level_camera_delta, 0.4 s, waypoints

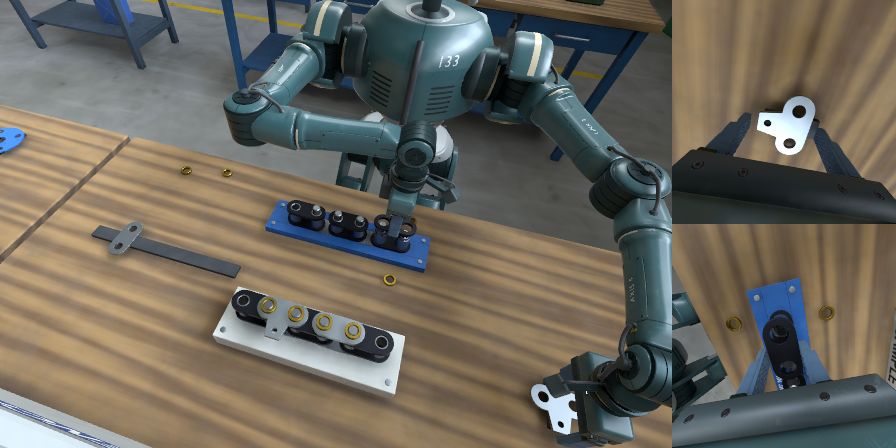R 149 577 463, 0 100 0, -28 0 -96, 42. L 409 643 120, 0 100 1, 28 -1 96, 88. Base. Camera 673, 3 78 62, 100 -4 0

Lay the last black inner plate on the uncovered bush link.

R500520500500500500489 L501506500500500500500 B500500500
